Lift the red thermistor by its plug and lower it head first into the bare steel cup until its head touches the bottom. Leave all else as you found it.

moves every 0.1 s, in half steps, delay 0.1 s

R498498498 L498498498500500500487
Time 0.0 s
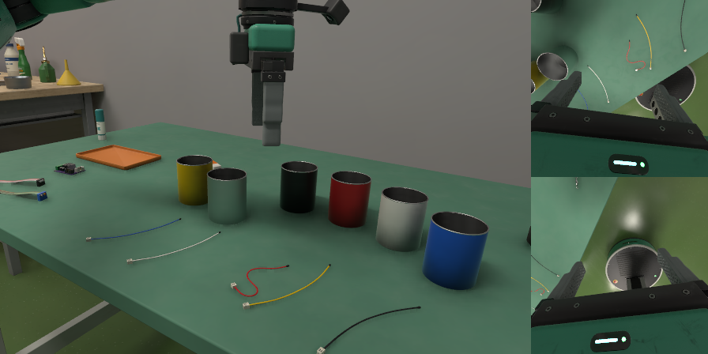C519 R561520266500600500513500401110e538478176 L501526373499600500513500401110e411482393

L497502495500504500500
L496506491500510500487
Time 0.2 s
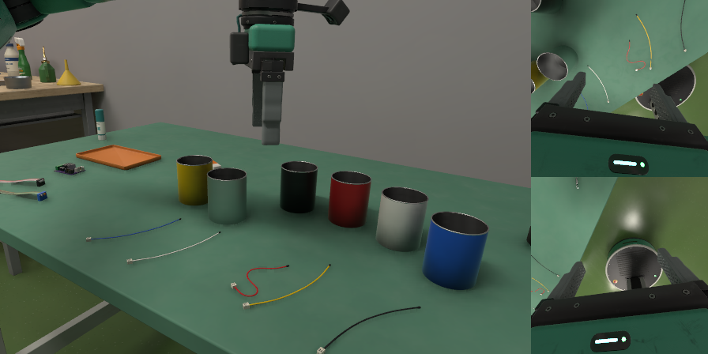C519 R561520266500600500513500401110e538478176 L501526373499600500512500401097e411482393

L490516486500520500500
L488524479500528500487
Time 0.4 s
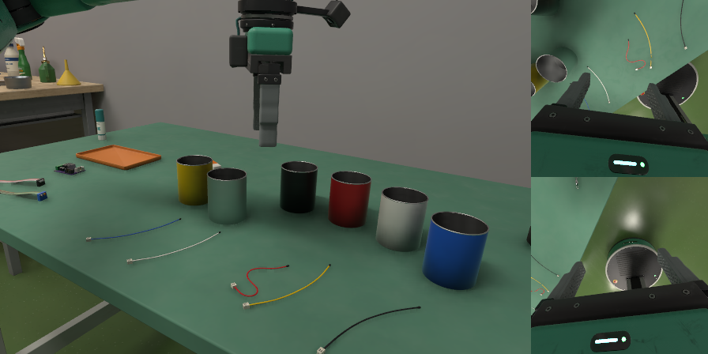C519 R561520266500600500513500401110e538478176 L500528372499600500506500400085e411484393

L486532477500534498500
L485536473500538498488
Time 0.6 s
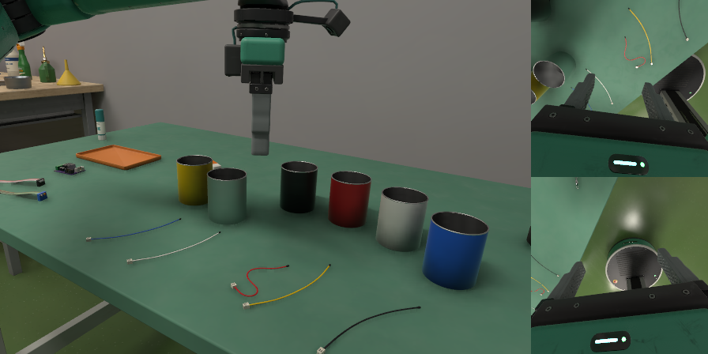C519 R561520266500600500513500401110e538478176 L499531370500600500494500400072e410487394

L485536473500538500500
L485536473502538500487
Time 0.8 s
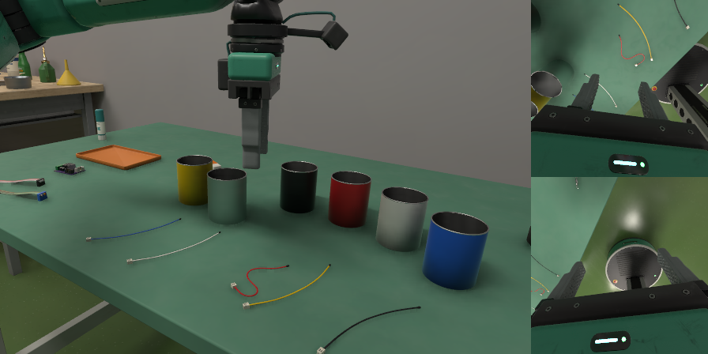C519 R561520266500600500513500401110e538478176 L497536367500600500480500402060e410490395

L485536473502540500500
L485538473500540500488
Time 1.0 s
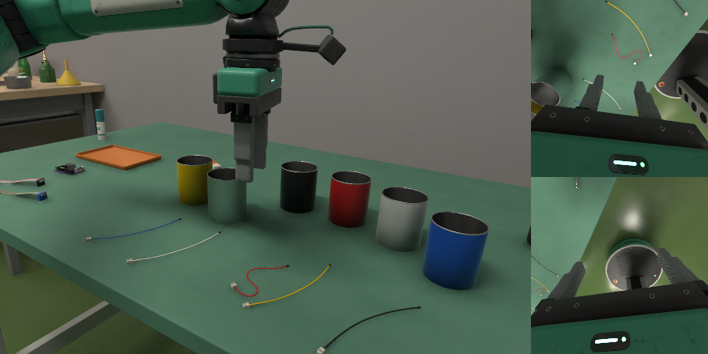C519 R561520266500600500513500401110e538478176 L496540365500600501466501406047e409492395

L486538475500540500500
L486538477500538500487
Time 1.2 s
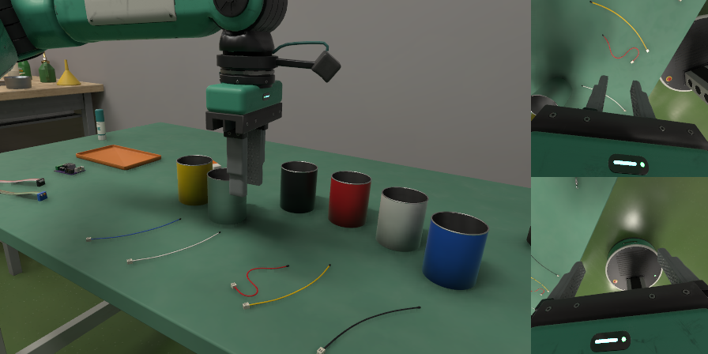C519 R561520266500600500513500401110e538478176 L495544362500600500453500412035e408493395

L488540479500538500500
L489542482500540500500
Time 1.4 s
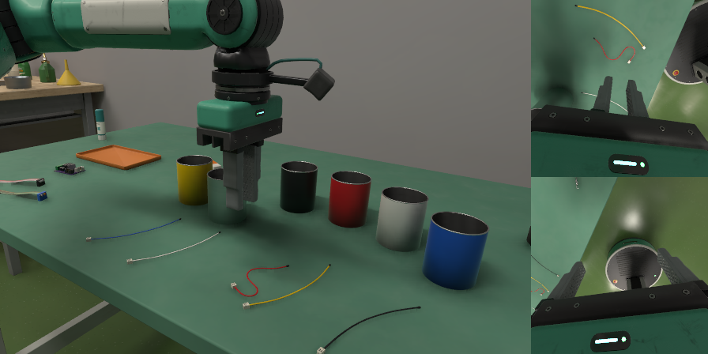C519 R561520266500600500513500401110e538478176 L493548360500600500441500419022e408493395

L491542484500540500500
L492544486500538500500
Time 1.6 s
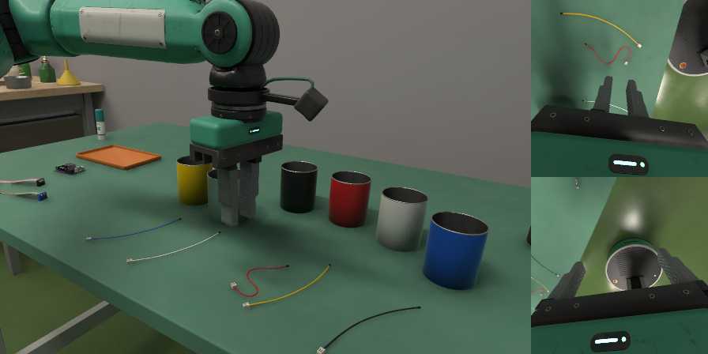C519 R561520266500600500513500401110e538478176 L493553359500600500430500429022e408494396

L494544489500536500500
L494542491500534500500
